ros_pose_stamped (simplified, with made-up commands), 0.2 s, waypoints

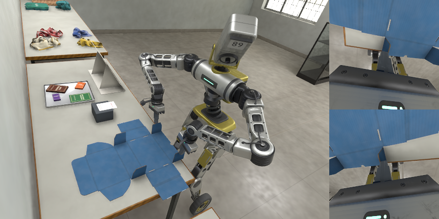R 315 -138 88, 2 19 -98, -5 -98 -20, 0. L 329 135 88, -1 -19 -98, -6 -98 19, 0. Base. Camera 922 635 892, -53 -62 -58, -82 56 14
right_pose: {position: {x: 0.3146, y: -0.1377, z: 0.0875}, orientation: {x: -0.995, y: 0.028, z: -0.007, w: 0.098}}
right_gripper: {position: 0.0000}
left_pose: {position: {x: 0.3291, y: 0.1350, z: 0.0875}, orientation: {x: 0.995, y: -0.029, z: -0.001, w: 0.096}}
left_gripper: {position: 0.0000}
base: {forward: 0.0000, left: 0.0000, turn_left: 0.000}

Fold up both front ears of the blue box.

right_pose: {position: {x: 0.3171, y: -0.0910, z: 0.0648}, orientation: {x: -0.991, y: 0.028, z: -0.004, w: 0.134}}
left_pose: {position: {x: 0.3258, y: 0.0881, z: 0.0642}, orientation: {x: 0.990, y: -0.029, z: -0.007, w: 0.135}}
base: {forward: 0.0000, left: -0.0001, turn_left: 0.000}
